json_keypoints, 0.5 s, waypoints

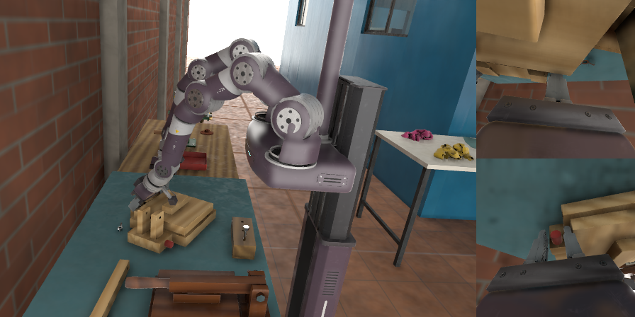R 448 -234 58, 15 30 -94, -90 44 -1, 33. L 509 -86 64, 51 -25 -82, 44 90 0, 0. Base. Camera 272 1007 683, -9 -93 -35, -99 5 10
{"right": {"points": [429.9, -269.2, 171.2, 472.0, -245.2, 58.2, 424.1, -221.9, 57.8]}, "left": {"points": [447.2, -55.5, 162.9, 513.2, -76.6, 64.5, 504.4, -94.5, 64.4]}, "base": [0.0, 0.0, 0.000]}

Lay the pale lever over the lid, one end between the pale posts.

{"right": {"points": [414.6, -274.2, 224.4, 457.1, -248.5, 111.9, 409.1, -225.4, 111.7]}, "left": {"points": [439.2, -20.5, 223.1, 504.2, -38.0, 123.2, 498.7, -57.2, 125.0]}, "base": [-0.2, -0.3, -0.001]}
